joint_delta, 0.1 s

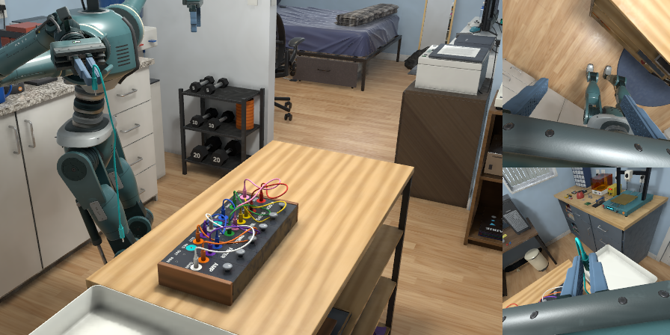R joints 95 131 -63 121 56 -68 45, 229 -686 1312, 53 -76 -38, -82 -57 -1, 11. L joints -21 126 52 116 -49 96 -129, 331 253 1265, 0 0 -100, 0 -100 0, 110. Torso joints 480. Base. Camera 610 -1835 1621, -3 91 -41, 100 4 1

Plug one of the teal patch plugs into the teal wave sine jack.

R500500500500500500500489 B500500500
